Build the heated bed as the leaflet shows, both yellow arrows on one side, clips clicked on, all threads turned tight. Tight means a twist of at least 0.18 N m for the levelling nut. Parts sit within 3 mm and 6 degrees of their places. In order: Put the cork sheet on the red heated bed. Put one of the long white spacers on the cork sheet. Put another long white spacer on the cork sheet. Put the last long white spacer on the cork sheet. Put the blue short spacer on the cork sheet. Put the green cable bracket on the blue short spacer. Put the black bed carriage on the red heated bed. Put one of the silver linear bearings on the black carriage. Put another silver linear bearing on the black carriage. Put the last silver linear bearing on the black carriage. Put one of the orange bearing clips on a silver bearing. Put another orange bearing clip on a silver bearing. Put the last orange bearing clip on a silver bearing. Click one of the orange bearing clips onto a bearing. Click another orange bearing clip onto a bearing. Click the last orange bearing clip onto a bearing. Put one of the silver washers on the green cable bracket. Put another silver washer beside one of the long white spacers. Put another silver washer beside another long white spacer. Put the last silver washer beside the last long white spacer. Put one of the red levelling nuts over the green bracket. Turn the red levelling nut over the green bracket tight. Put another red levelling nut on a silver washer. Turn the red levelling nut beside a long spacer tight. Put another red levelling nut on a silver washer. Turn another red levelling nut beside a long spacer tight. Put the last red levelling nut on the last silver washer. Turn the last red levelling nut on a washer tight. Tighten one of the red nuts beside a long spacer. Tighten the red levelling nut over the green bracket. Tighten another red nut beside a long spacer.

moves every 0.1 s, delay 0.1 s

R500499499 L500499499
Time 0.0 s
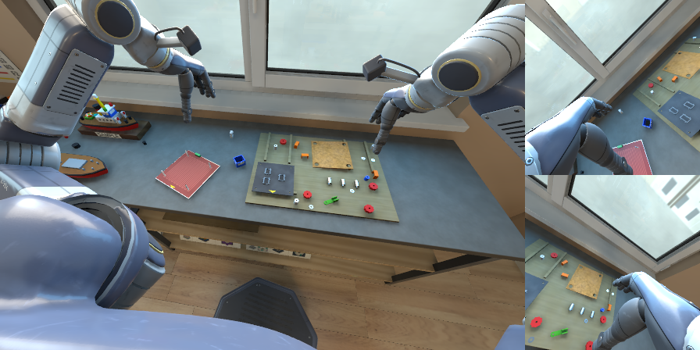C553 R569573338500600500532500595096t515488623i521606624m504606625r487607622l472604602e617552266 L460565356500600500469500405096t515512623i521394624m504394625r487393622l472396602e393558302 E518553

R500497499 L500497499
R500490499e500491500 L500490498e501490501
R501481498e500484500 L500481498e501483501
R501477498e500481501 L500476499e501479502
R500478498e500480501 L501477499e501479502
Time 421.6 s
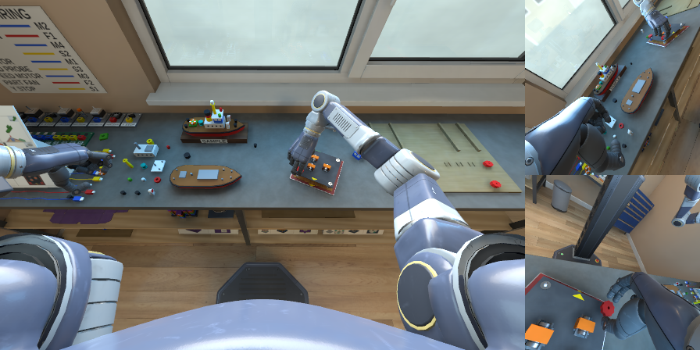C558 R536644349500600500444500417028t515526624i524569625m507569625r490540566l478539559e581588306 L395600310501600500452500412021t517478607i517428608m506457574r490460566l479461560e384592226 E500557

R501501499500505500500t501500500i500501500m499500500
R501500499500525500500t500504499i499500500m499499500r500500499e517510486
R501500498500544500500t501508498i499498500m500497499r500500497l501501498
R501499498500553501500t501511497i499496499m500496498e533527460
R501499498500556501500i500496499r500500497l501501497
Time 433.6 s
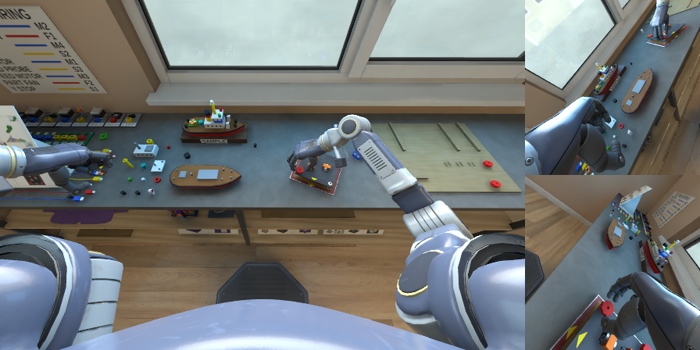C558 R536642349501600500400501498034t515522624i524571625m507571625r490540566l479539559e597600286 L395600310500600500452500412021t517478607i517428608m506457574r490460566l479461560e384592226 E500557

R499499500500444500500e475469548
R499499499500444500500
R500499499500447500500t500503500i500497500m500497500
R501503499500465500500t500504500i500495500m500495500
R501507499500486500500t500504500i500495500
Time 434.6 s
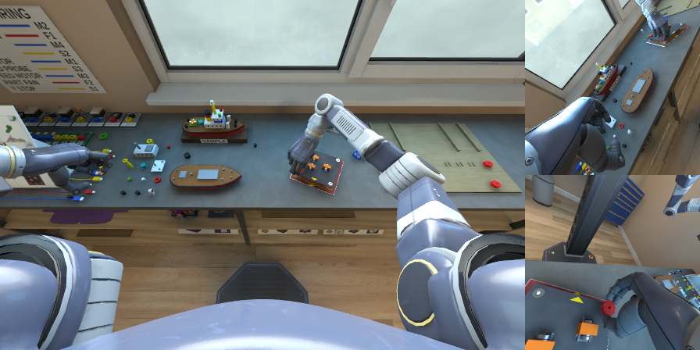C558 R536644349501600500420501440023t514527624i524566625m506566625r490540564l479540558e588591300 L395600310501600500452500412021t517478607i517428608m506457574r490460566l479461560e384592225 E500557

R501499499500555501500i499495499m500496499r500500497e530528456
R501500499500556501500t502510498i499494499r500500497l501501498
R501500499500556500500l500500498
R500500499500554500500m500495498r500500497l500500498e508524458
R500500499500553500500
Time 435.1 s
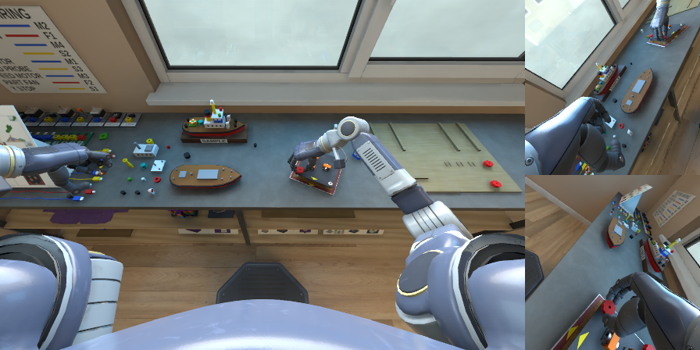C558 R536644349501600500404501529023t515528624i524566625m506566625r490540561l479540555e598604281 L395599310501600500452500412021t517478607i517428608m506457574r490460566l479461560e384592226 E500557

R500500499500553501500r500501497l500501498
R500500499500553501500
R500500499500554500500
R500500500500555499500r500501499l500501498
R501500500500556499500
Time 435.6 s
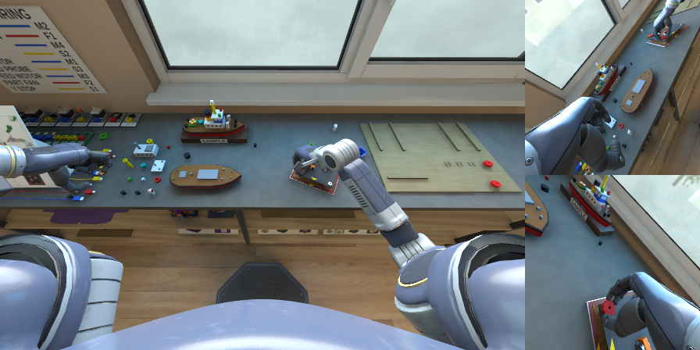C558 R536644349500600500483500598023t514527624i524566625m506565625r490541558l478541552e588619266 L395599310500600500452500412021t517478607i517428608m506457574r490460566l479461560e384592226 E500557

R501500500500556500500e469507521
R501500500500556500500t502509498i499496499m500497499r499501499
R501500500500555499500t502508498
R501499499500540499500t501504499i500498499m500499499
R501498499499519499500t500501500i500501500m500501500r501499501e490493518
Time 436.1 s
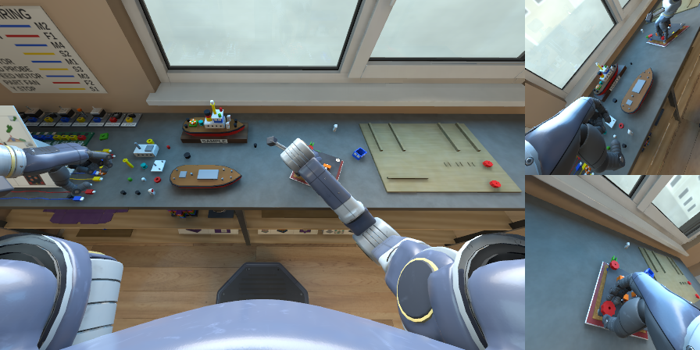C558 R536644349499600501570500571024t514527624i523566625m506566625r490542556l478542551e572620279 L395600310500600500452500412021t517478607i517428608m506457574r490460566l479461560e384592226 E500557

R501496499t500499500i500502500m500502500
R501493499499499499500t501498500i500503500m500503500
R501495499500482499500t501496500i500504500m500504500
R501498499500460500500i500504500r500499502l500499501e524506474
R501500498499448500500m500502500r499499504l501498505
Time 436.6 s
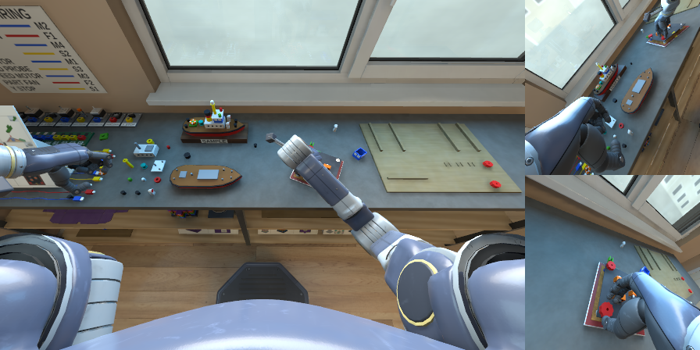C558 R536642349500600500559499581031t514524624i524569625m506569625r491541557l478542551e574619280 L395600310501600500452500412021t517478607i517428608m506457574r490460566l479461560e384592226 E500557

R501499498500444500500l500499504e530501469
R501499499500444500500r499501505l500499503
R501500499500444500500m500501501l500500502
R500500499500444501500r500501503e534477502
R501500499500445501500r500500502l500500502
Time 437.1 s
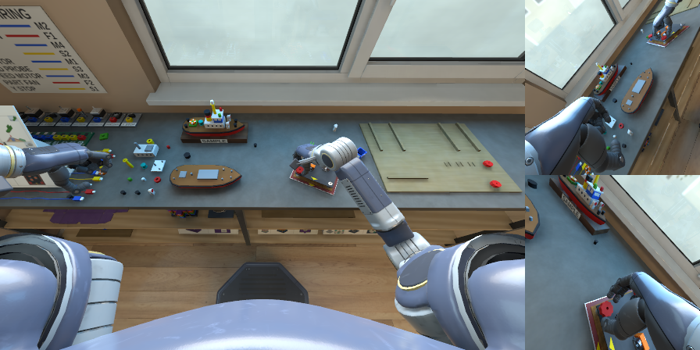C558 R536642349501600500451501587034t514522624i524571625m506571626r490541564l478540556e593615268 L395599310501600500452500412021t517478607i517428608m506457574r490460566l479461560e384592226 E500557

R502500500500445501500t501500500r500500502
R501500500500444501500l500500502
R500498500500444501500r500500501
R500498500500444501500l501500501
R500498500500444500500
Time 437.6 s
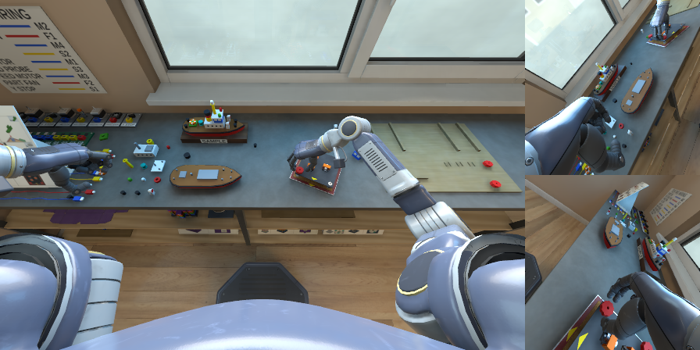C558 R536642349501600500401501512034t515522624i524571625m506572626r490541566l478540559e599603281 L395600310500600500452500412021t517478607i517428608m506457574r490460566l479461560e384592226 E500557

R500499499500445500500l501499501
R500499499500445500500e470470545
R500499499500445500500
R500498500500461500500
R500499499500484500500
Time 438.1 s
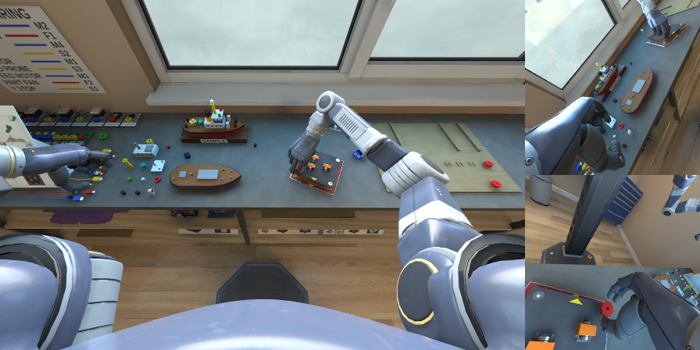C558 R536642349500600500441500419034t515522624i524571625m506572626r490540566l479539560e583587306 L395600310501600500452500412021t517478607i517428608m506457574r490460566l479461560e384592225 E500557

hold
hold
hold
hold
R501504500500499500500t500505500i500495500m500494500
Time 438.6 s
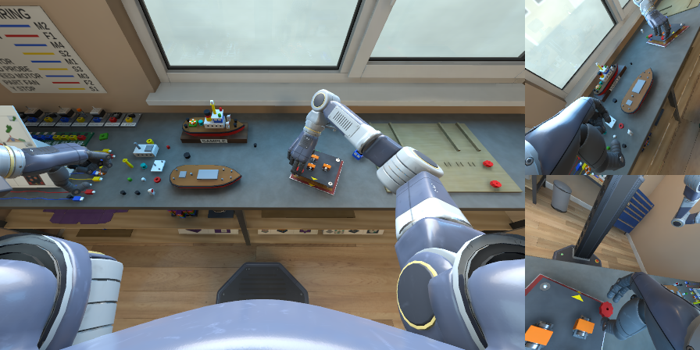C558 R536642349500600500443500418034t515522624i524571625m506572626r490540566l479539560e582586307 L395599310500600500452500412021t517478607i517428608m506457574r490460566l479461560e384592226 E500557

R501508499500498500500
R501506499t500505500i500495500
R501502499500505500500i500499500m500498499
R501500499501525500500t500507498i500498499m500496498r500500498l500501498e519509485
R501500499501545500500t500507498i500497499r500500497l501500497
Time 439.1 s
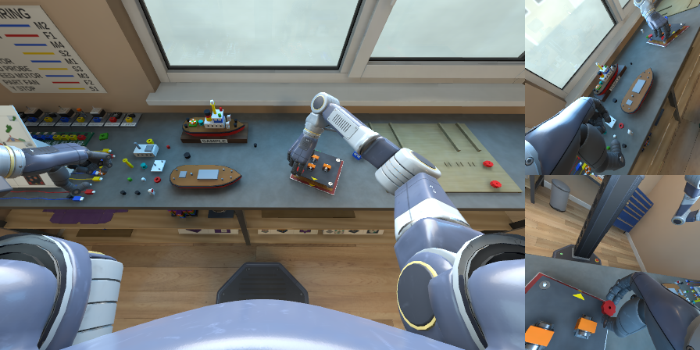C558 R536644349501600500438500422025t515526625i524567625m506566626r490540566l479539560e582587306 L395600310501600500452500412021t517478607i517428608m506457574r490460566l479461560e384592226 E500557

R502499499500554501500t501508498i499496499
R502499499500555501500t502508498i499496499m500496499r500500497l501500497e530527456
R501499499500555501500t503509498i499495499m500495498r500500497
R501499499500555500500l500500498
R501500499500555500500r500500497l500500498e508523458
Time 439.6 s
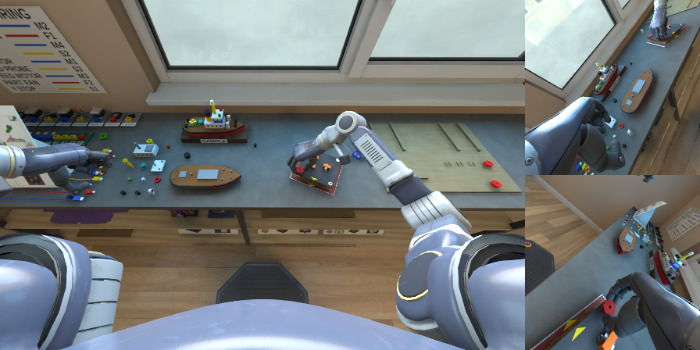C558 R536644349501600500402501520023t515528624i524567625m506566625r490540561l479539555e599603281 L395599310501600500452500412021t517478607i517428608m506457574r490460566l479461560e384592226 E500557

R500500499500554500500l500500498
R500499499500553500500t501508498r500501497l500501498
R500499499501553500500
R500499499501554500500
R500499500500555500500t501509498m500496499r500501498l500501499
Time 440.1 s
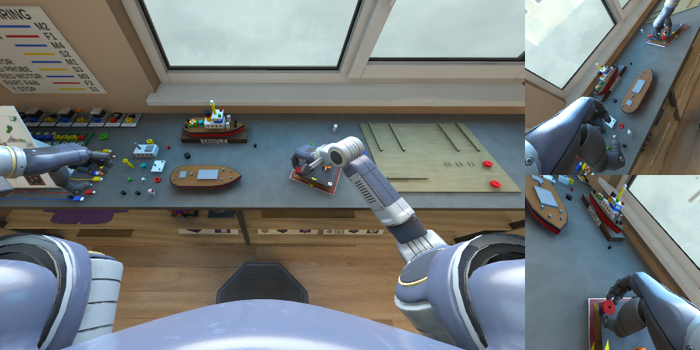C558 R536645349500600500465500594023t515528624i524566625m506565625r490541558l479540553e592617266 L395600310500600500452500412021t517478607i517428608m506457574r490460566l479461560e384592226 E500557

R500499500500555500500
R501499500500556499500e469507524
R501500500500556499500r499501499l500501499
R501499500500554499500i499495499m500496499e470493539
R501498499500538499500t501505499i500498500m500499500r500501500
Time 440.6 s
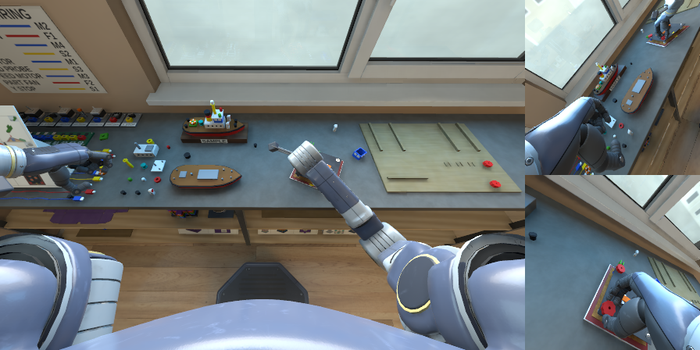C558 R536644350499600501562500578023t514527624i524565625m506565625r490542556l478542551e575620278 L395600310500600500452500412021t517478607i517428608m506457574r490460566l479461560e384592226 E500557

R501498499499517499500t501500500i500501500m500501500r501499500l500499501
R502496499t501498500i500503500m500502500
R501493499499498500500t501497500i500504500m500503500
R501494499500480500500t500497500i500504500m500504500
R501498499500458500500t500498500m500504500r500499502l501500502e525505474
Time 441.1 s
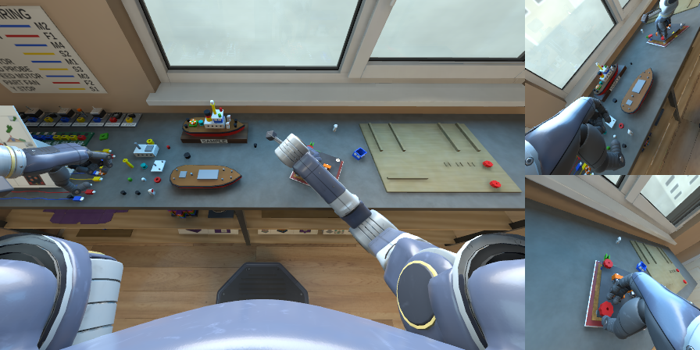C558 R536642350500600501569500572029t515524624i524569625m506568625r491541556l478541552e572619281 L395600310500600500452500412021t517478607i517428608m506457574r490460566l479461560e384592226 E500557

R501500498500447500500r499501504l501499504
R501500498500445500500i500501500r499500505l500499503e530499471
R500499499500444500500r500499503l501498503
R500500499500444500500r500500502l501498503
R501500499500445500500r500500502
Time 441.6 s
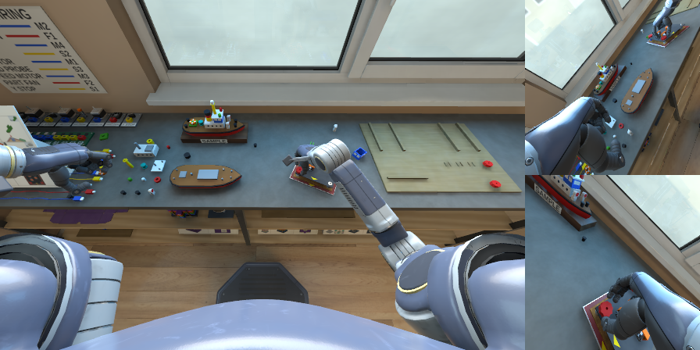C558 R536642349501600500468500595033t515523624i524571625m506571625r490540562l479539557e591617267 L395600310501600500452500412021t517478607i517428608m506457574r490460566l479461560e384592226 E500557

R501500499500445501500r500500502l500500502
R501500499499444501500r500500502
R501499500500444501500r500500502
R500498500500444501500r500500502l500501501
R500498500500444501500
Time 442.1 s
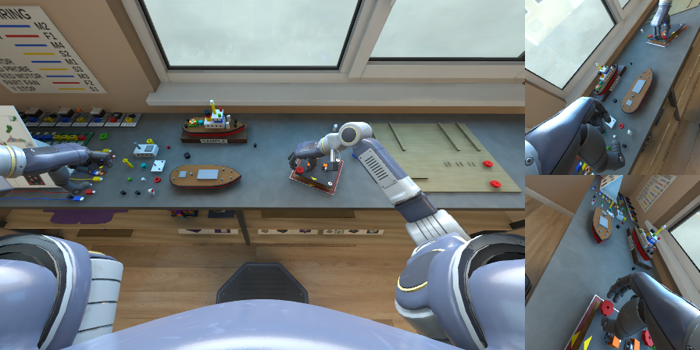C558 R536642349501600500402501520033t515523624i524571625m506571625r490541565l479539559e599603281 L395599310500600500452500412021t517478607i517428608m506457574r490460566l479461560e384592226 E500557

R500499500500444501500r500500501e483470547
R500499499500445500500
R500499499500445500500
R500500499500446500500t500502500i500498500m500497500
R500502499500463500500t500505500i500495500m500495500e473482525
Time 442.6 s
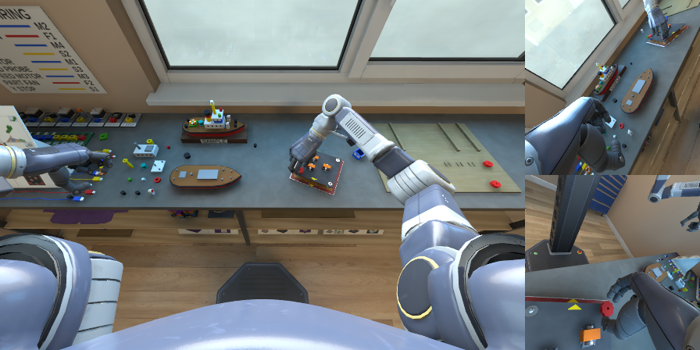C558 R536642349500600500426500433033t515523624i524571625m506571625r490541566l479539559e589591300 L395600310500600500452500412021t517478607i517428608m506457574r490460566l479461560e384592226 E500557

R500506499500484500500m500495500
R502506499t501501500i500499500m500499500
R502503499501502500500t501505499i500498499m500498499r500500499l500500499
R501501499501521500500t501508498i499497499m500497499r500500497l501500497
R501500499500542500500t500506499i500498500e529519473
